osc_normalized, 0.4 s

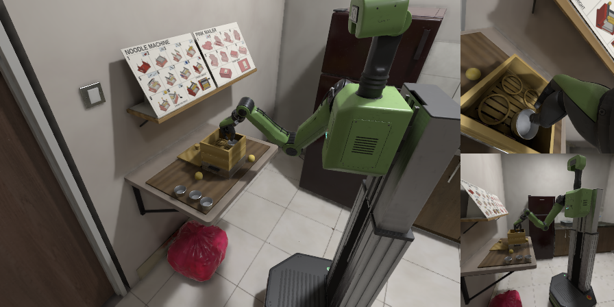R 537 -299 166, -8 -12 -99, 94 -35 -3, 6, tips 15 32 125, 16 62 125, 6 44 74, -10 40 66. Base. Camera 249 751 828, 21 -79 -57, -97 -25 -1

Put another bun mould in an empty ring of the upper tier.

[0.000, 0.002, 0.303, -0.040, -0.132, 0.019, 0.87, 0.000, 0.000, 0.000, 0.000, 0.000, 0.000, 0.000, 0.000, 0.000, 0.000, 0.000, 0.000, 0.000, 0.000, 0.000]
